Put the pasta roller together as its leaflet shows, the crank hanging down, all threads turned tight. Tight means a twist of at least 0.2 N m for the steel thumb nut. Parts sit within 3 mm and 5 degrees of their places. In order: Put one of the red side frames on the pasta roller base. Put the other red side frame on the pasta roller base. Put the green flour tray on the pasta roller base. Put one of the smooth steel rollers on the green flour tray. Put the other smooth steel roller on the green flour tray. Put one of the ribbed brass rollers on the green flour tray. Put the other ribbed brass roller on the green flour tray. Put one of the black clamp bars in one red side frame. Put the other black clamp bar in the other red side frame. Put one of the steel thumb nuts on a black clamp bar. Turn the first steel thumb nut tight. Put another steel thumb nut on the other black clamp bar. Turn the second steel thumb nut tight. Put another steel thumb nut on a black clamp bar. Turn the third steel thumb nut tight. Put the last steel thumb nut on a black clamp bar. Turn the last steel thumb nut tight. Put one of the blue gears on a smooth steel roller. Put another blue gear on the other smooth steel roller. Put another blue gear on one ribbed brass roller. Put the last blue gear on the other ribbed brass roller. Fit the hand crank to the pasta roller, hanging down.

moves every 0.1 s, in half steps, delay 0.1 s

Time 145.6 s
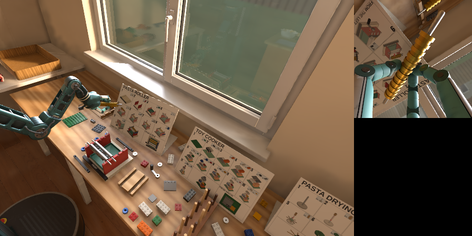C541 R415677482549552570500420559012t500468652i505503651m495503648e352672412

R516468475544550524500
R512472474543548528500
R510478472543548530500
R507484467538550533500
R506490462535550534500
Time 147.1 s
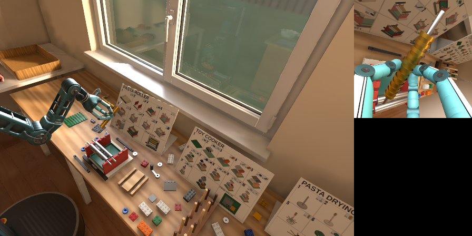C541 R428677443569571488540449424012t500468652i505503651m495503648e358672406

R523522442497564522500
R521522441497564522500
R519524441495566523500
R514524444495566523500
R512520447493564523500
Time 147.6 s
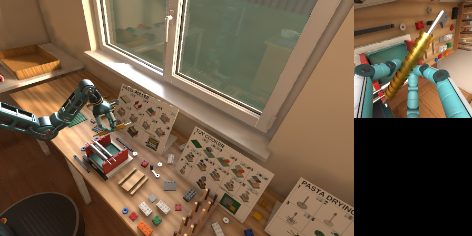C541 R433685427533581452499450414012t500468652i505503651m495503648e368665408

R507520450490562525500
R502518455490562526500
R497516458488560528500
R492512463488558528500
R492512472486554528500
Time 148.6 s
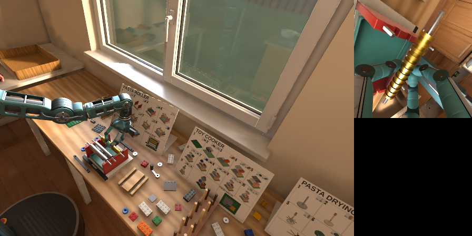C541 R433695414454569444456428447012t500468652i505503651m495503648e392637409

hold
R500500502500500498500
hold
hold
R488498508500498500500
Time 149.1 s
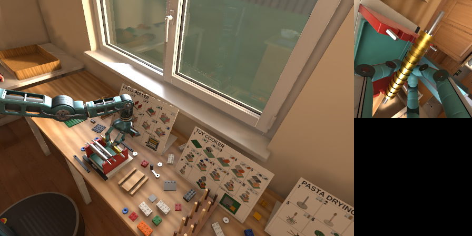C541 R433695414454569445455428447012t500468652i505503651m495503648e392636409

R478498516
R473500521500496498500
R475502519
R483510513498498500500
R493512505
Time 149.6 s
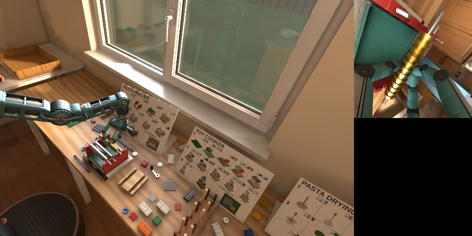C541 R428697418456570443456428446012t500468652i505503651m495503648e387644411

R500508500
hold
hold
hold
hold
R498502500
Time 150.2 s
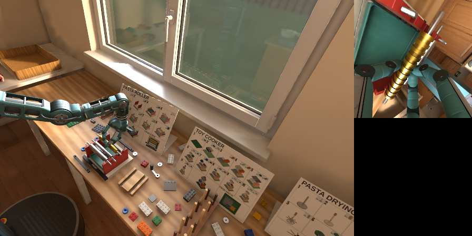C541 R428698418456569443456428446012t500468652i505503651m495503648e387644411

R498506502
R498508502
R500506502
R500508500
R500508500
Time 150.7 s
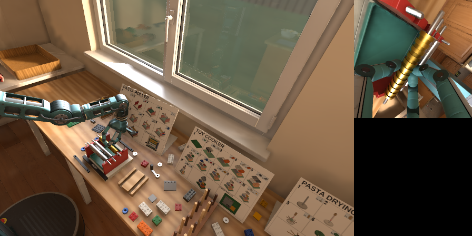C541 R427700419456569443456428446012t500468652i505503651m495503648e387644411

R500508500
R500508500502500500500t500532484i469483472
R500508500i469483472
R500508500i469483472
Ri469483472
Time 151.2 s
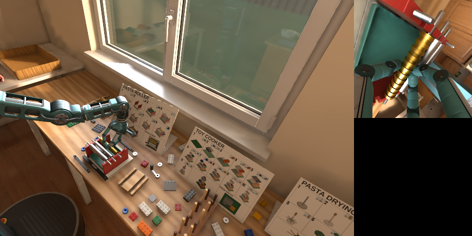C541 R428703419456570444456428446012t500468652i505503651m495503648e387644411

Ri469483472
Ri469483472
Ri469483472
R500498500i469484472
Ri469484473
Ri469484473
Ri469484473
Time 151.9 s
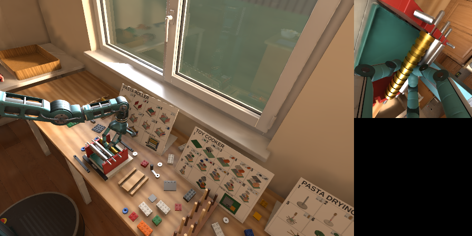C541 R427703419456570444456428446012t500468652i505503651m495503648e387644411

R500500500t500528488i473486478m523487481
Rt500512496i487493492m510494493
Rt500499500i501500500m499500500
Rt500499500i502501500m498501500
Rt500499500i502501500m498501500
Rt500499500i502501500m498501500
Rt500496500i504502500m496503500
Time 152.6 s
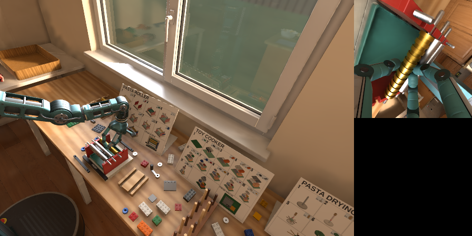C541 R428703419456570444456428446018t500465652i508505652m492504649e387644411

Rt500490500i515509500m482510502
Rt500492500i522513500m477513503
Rt500497500m484510503
Rt500502500i510506501m493504502
R500500502t500504500i502501501
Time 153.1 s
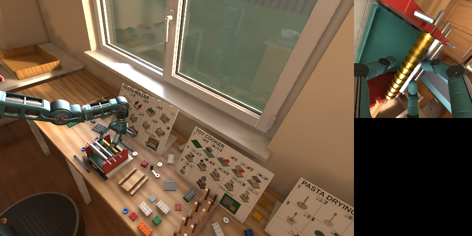C541 R428703419456570444456428446053t500457652i526515652m473516651e387644411

R502500502t500504500
R503498505t500504500
R505496507502500498500t500505500
R506492510t500505500
R508488510503498497500t500504500
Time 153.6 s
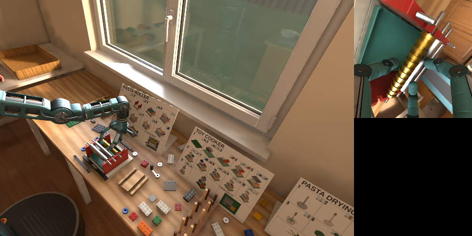C541 R428702420456571444456429445051t500464652i528516653m472516652e388642412

R510484512505498497500
R510484512505500497500
R512476513503500497500
R512472511501498496500
R527458508501482488500
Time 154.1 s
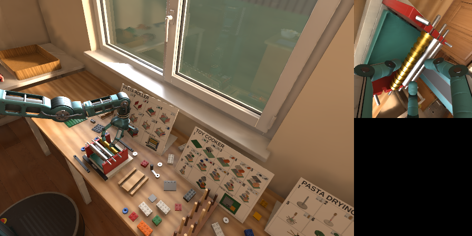C541 R431697423459573446454432443049t500467652i528516653m472516652e389639413

R546444506503462476500
R546436504499442469500
R536432502493430466500
R521430505487422466500
R512428509478420469500
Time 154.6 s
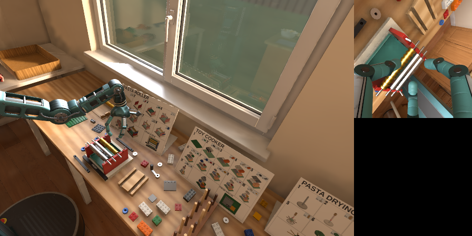C541 R443681424506577437470441425049t500467652i528516653m472516652e380651414

R502426521474420470500
R495424534472420469500
R483420548469422466500
R473416558467422466500
R463416568465424466500
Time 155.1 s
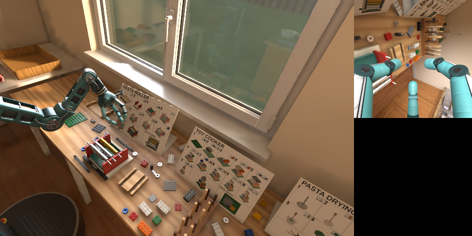C541 R443660434572550452506427432049t500467652i528516653m472516652e365663417

R453418574463428463500
R442422579463432463500
R433428581465436466500
R425438580464442468500
R417446578466444470500
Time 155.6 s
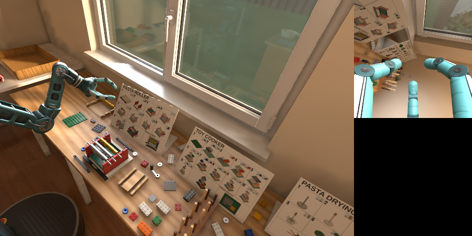C541 R430639453599516495513408464049t500467652i528516653m472516652e353668419

R409454576466446470500
R404462573466448470500
R397472567463450471500
R394482563463452473500
R398492553466456476500
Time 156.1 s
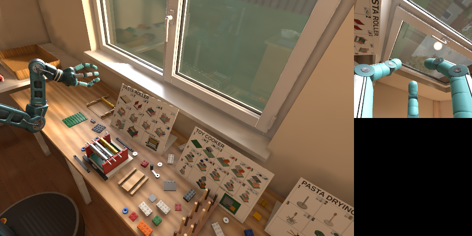C541 R402627476588494546492400502049t500467652i528516653m472516652e337671422

R409500543468462479500
R430506528473470484500
R451510516480478489500
R474508507489488494500
R491502502
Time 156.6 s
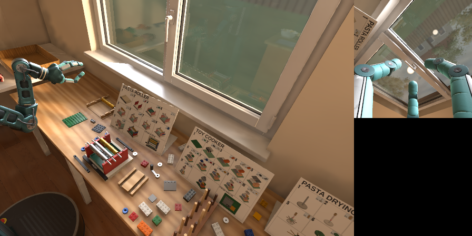C541 R382627485571496570475405520049t500467652i528516653m472516652e331673421

hold
hold
hold
B493500500
B479500500
B464500500
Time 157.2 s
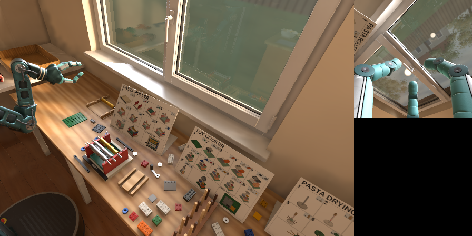C541 R381628485570496571473406521049t500467652i528516653m472516652e330673420

B453500500
B449500500
B452500500
B463500500
B478500500
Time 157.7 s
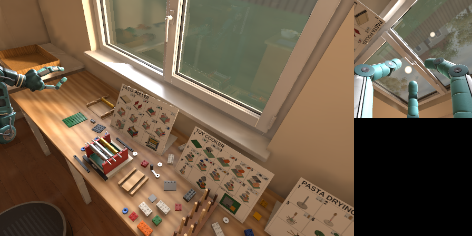C541 R366627465570496571473406521049t500467652i528516653m472516652e316673401

B493500497
B501500490
B502500479
B501500467
R499498494 B500500456
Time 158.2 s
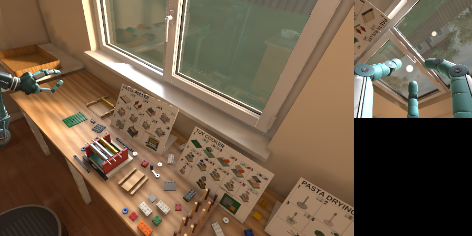C541 R367628460572496569474406522049t500467652i528516653m472516652e315673396

B499500447
R502500498 B499500439
B500500432
R502500500 B500500427
B500500424
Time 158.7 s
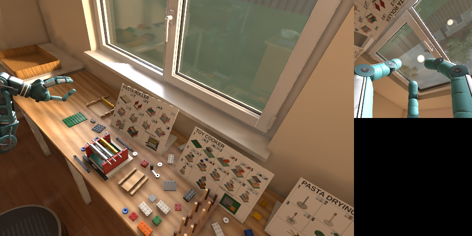C541 R394628438586496550480406527049t500467652i528516653m472516652e329673388

B500500422
B500500421
B500500423
B500500427
B500500433
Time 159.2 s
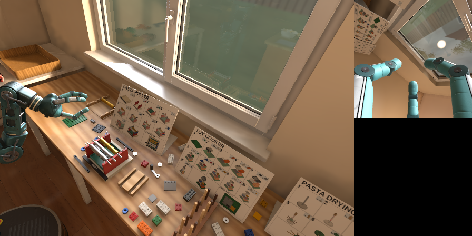C541 R419627404597496523488406532049t500467652i528516653m472516652e343673375

B500500440
B500500447
B500500457
R500500502 B500500468
B500500479
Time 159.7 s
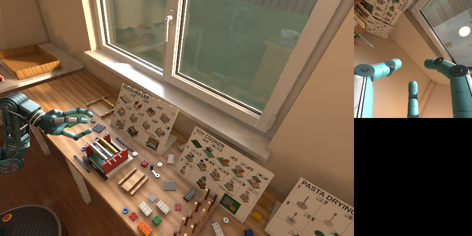C541 R430627377600496504495406534049t500467652i528516653m472516652e349673365

B500500490
R499500504 B505500498
B515500501
B527500501
B538500501
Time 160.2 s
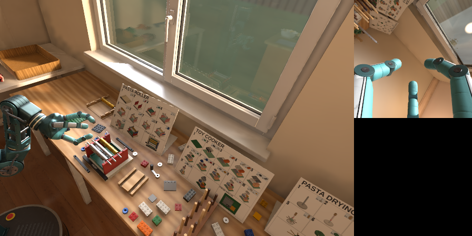C541 R434627375600496501496406534049t500467652i528516653m472516652e355673365

B548500501
B555500500
B561500500
B564500500
B565500500
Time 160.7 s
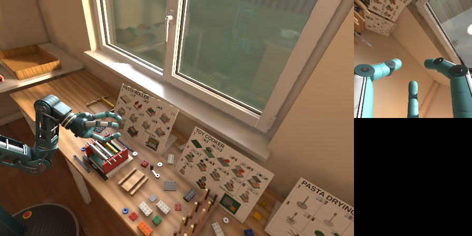C541 R459627379600496501496406534049t500467652i528516653m472516652e378673369

B563500500
B560500500
B553500501
B544500501
B534500500
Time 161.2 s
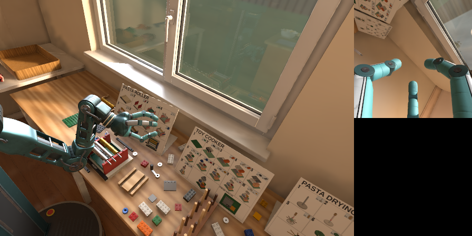C541 R493628384600496501496406534049t500467652i528516653m472516652e411673374

B524500500
B512500500
B505500504
B507500512
R496498499 B514501524
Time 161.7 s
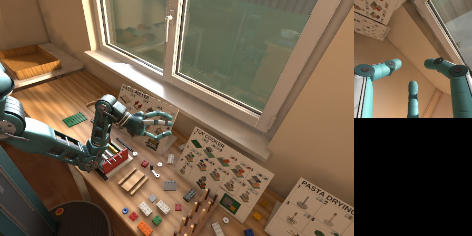C541 R504628386600496501496406534049t500467652i528516653m472516652e422673376

B522501536
R509506504 B528501546
B534502554
R499500504 B539502563
B543503568
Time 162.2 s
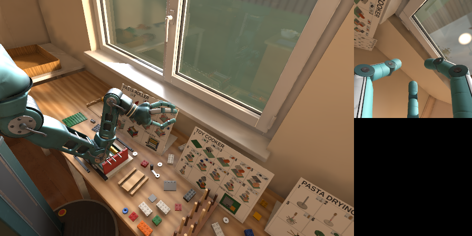C541 R509628412598496518490406533049t500467652i528516653m472516652e432673391

B546503573
B548504576
B548504577
B548504577
B547504574
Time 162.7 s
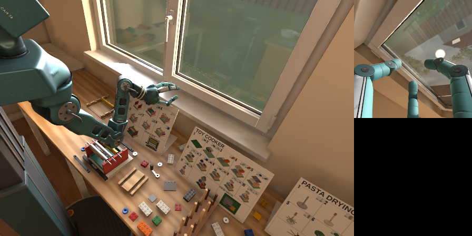C541 R509628458589496545481406529049t500467652i528516653m472516652e441673416

B544503570
B540503563
B536503557
B531502549
R498498498 B525502538
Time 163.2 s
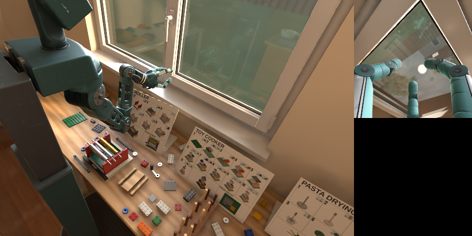C541 R499628494576496565475406524049t500467652i528516653m472516652e443673434

B518501528
B511501518
R499498494 B505501508
hold
R501498496
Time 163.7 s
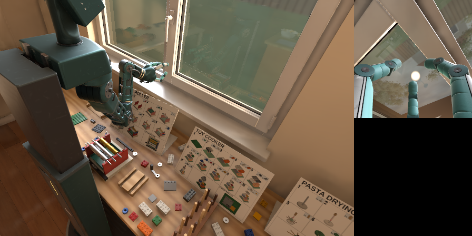C541 R494628508570496571473406521049t500467652i528516653m472516652e443673443

hold
hold
R500500502
hold
hold
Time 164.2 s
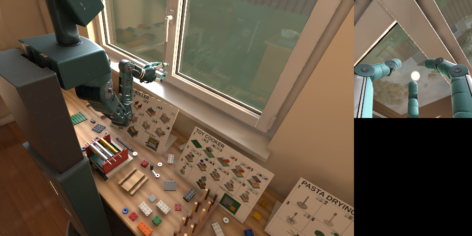C541 R494627508570496571473406521049t500467652i528516653m472516652e443673443

hold
hold
R491504504491490494500t500497500i503502500m497502500 B500500500
R479508512482478488500
R458518525472466477500
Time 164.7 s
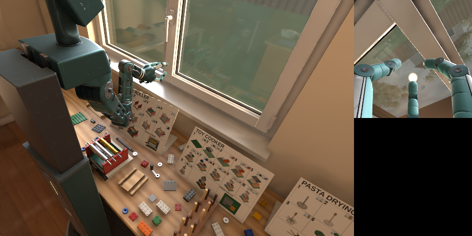C541 R491628509564498577467409525053t500465652i530517653m470517652e443674443

R434526539462454469500
R413532542455444463500
R401536540451440463500
R391538529449440462500
R389538519449440460500
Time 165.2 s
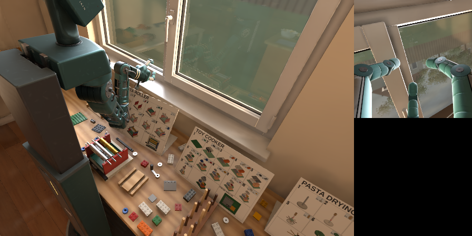C541 R470637519526517595431435531055t500464652i531518653m469518652e440675441

R395538512453442463500
R401538511454446465500
R402544519454444465500
R395552528453442463500
R394560534451442463500
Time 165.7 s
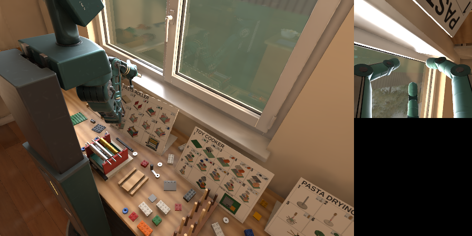C541 R440649523489555583404474505055t500464652i531518653m469518652e432672446

R394564536451442463500
R396570534452442465500
R399576533454446465500
R403582532458448468500
R410590529460450469500
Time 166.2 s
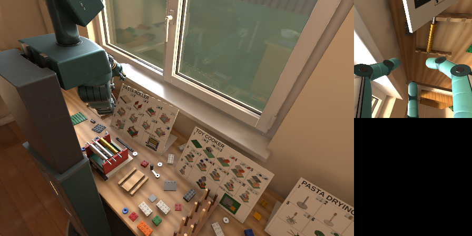C541 R409671532482592536411500455055t500464652i531518653m469518652e417663456

R418600527461454471500
R429606525467458474500
R447604519474466480500
R464598513481474485500
R482582506490484492500
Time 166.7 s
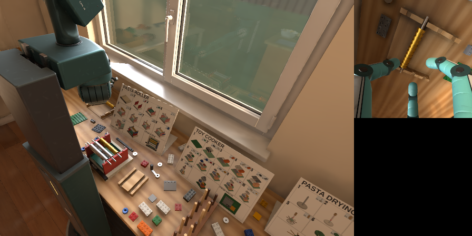C541 R392699536498600503433501426055t500464652i531518653m469518652e407653461

R493562503495492497500
R500534502
R500510502500500500500
hold
R500500500
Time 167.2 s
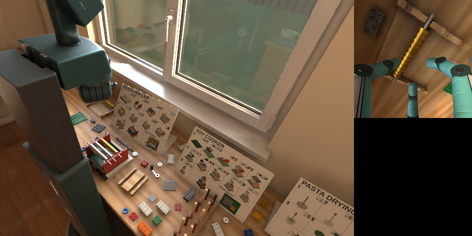C541 R391707536500600500436500423055t500464652i531518653m469518652e406651462

R502504500
R502516500
R504532501
R504544501
R502546500502498500500
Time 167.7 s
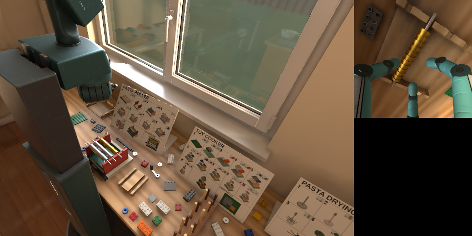C541 R392714536500600500436500423055t500464652i531518653m469518652e407651463

R502540502
R500534500
R500526500
R500520500
hold
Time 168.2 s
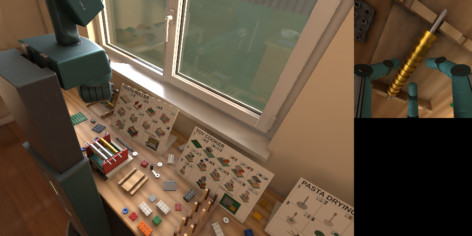C541 R392722536500600500436500423055t500464652i531518653m469518652e406650463

R500502500
hold
hold
Rt500502500i497498500m502499500
Rt500505500i495497500m504498500
hold
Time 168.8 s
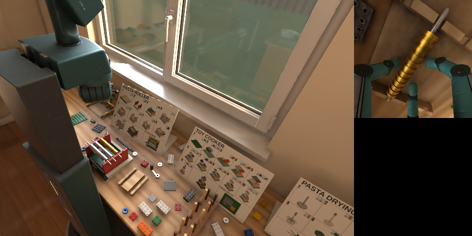C541 R392723537500600501436500423051t500466652i529517653m470517652e406649464

Rt500505500i495497500m504498500
Rt500505500i495497500m504498500
Rt500499500i495497500m504498500
Rt500499500i495497500m504498500
Rt500498500i495497500m504498500
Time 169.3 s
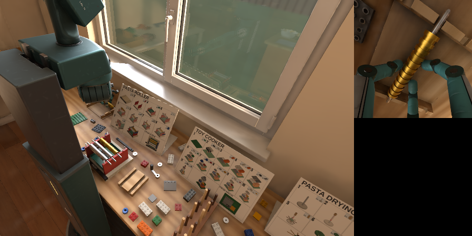C541 R392723537500600501436500423039t500469652i522513653m476514652e406649464

Ri495497500m504498500
Ri495497500m504498500
Ri495497500m504498500
Ri495497499m504498500
Ri494497499m504498500
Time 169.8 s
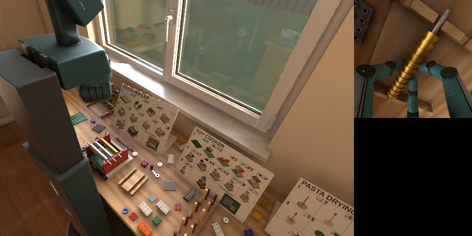C541 R392723536500600500436500423031t500469652i516509653m481511652e406649464

Ri494497499m504498500
Ri495497500m504498500
Ri495497500m504497500
Ri494497499m504497500
Ri493496499m505497500
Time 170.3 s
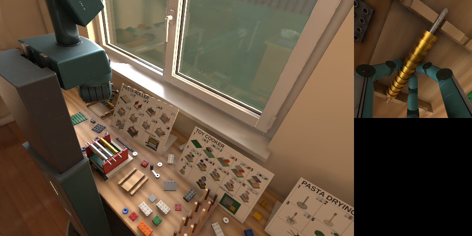C541 R392723536500600501436500423023t500468653i511506654m487508653e406649464

Ri493496499m505497500
Rm505497500
Rt500506498i491495494m506496496
Rt500519493i477487483m519489486
Rt500530487i467481470m529483474
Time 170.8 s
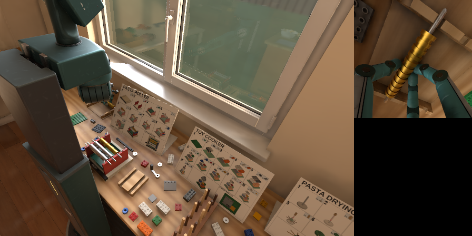C541 R392723536500600500436500423015t500467653i506503653m493504651e406649464

Rt500534483i466480467m530482472
Rm530482472
R500488500i468481469
R500482500t500532484i468481469
R500478500i468480469
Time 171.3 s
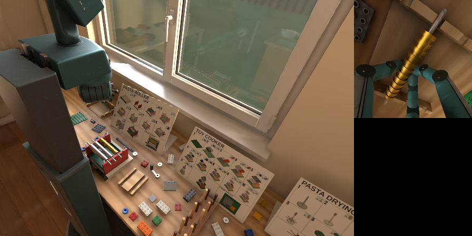C541 R392722537500600500436500423012t500469652i505503652m494503650e406649464

R500474500
R500476500
R500482500i468480469
Ri468480469
Ri468480470
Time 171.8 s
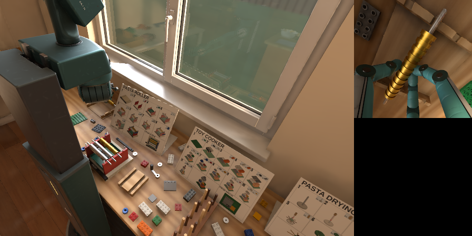C541 R392717537500600500436500423012t500469652i505503652m494503650e407651463

R500498498i468480470
Ri469480470
Ri469480470
R500496500i469480470
R500488500i469480470e500488502
R500474500i469480471e500474502
